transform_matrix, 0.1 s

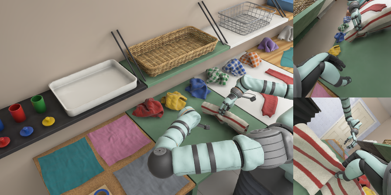R 445 -81 83, 0 43 -90, 0 90 43, 3, tips 10 26 105, 15 40 105, 4 43 105. L 440 170 131, 0 0 -100, -76 65 0, 29, tips 13 -19 104, 18 -60 105, 3 -60 106. Base. Camera -129 776 1028, 63 -43 -65, -58 -81 -4
right matrix: -1.000 0.000 0.003 0.445 0.001 0.902 0.433 -0.081 -0.003 0.433 -0.902 0.083; gripper: 0.003; thumb: 0.010 0.026 0.105; index: 0.015 0.040 0.105; middle: 0.004 0.043 0.105
left matrix: -0.646 -0.763 0.000 0.440 -0.763 0.646 -0.004 0.170 0.003 -0.003 -1.000 0.131; gripper: 0.029; thumb: 0.013 -0.019 0.104; index: 0.018 -0.060 0.105; middle: 0.003 -0.060 0.106
base: 0.000 0.000 0.000

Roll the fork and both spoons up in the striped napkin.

right matrix: -1.000 0.001 0.000 0.445 0.001 0.885 0.465 -0.085 0.001 0.465 -0.885 0.083; gripper: 0.000; thumb: 0.014 0.048 0.098; index: 0.016 0.029 0.100; middle: 0.004 0.037 0.102
left middle: 0.003 -0.059 0.106
